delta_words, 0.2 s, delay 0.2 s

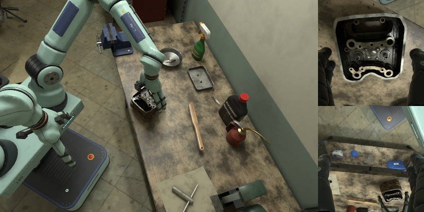R -268 747 275, 16 99 6, -36 0 93, 152, tips 0 -92 177, 15 90 179, -15 90 179. L 29 905 572, 0 100 0, -71 -1 70, 152, tips 0 92 177, 15 -91 178, -15 -91 178. Camera 988, 8 86 50, 100 -9 0

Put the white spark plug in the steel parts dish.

R right 0t500500500i500500500m500500500 L left 1 down 10 tipaway 0t500499501i500500500m500500500
